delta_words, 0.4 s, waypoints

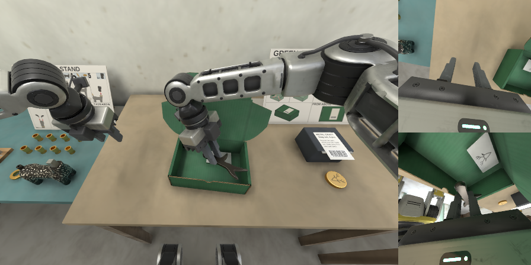R 45 367 229, 40 88 -27, 56 0 83, 18. L -257 334 274, 0 97 26, 100 0 -1, 40. Base. Head 0 49. Camera 485, 0 75 66, 100 0 0

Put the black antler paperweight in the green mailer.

R left 15 down 10 away 3 tipnear 1 ccw 12 tipright 3 close 17 L right 0 B500500500
